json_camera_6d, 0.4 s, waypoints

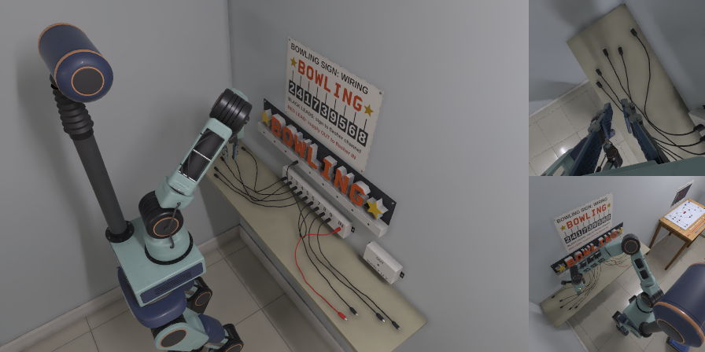R -139 -84 1610, -6 61 79, 95 -22 23, 22. Base. Camera 1205, 1 -73 -68
{"arm": {"position": [-0.139, -0.084, 1.610], "rotation": [-0.312, -0.762, 0.567, 0.949, -0.215, 0.232], "gripper": 0.022}, "base": [0.000, 0.000, 0.000]}

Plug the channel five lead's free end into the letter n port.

{"arm": {"position": [-0.204, -0.028, 1.709], "rotation": [-0.672, -0.623, 0.400, 0.729, -0.466, 0.501], "gripper": 0.022}, "base": [0.000, 0.000, 0.000]}
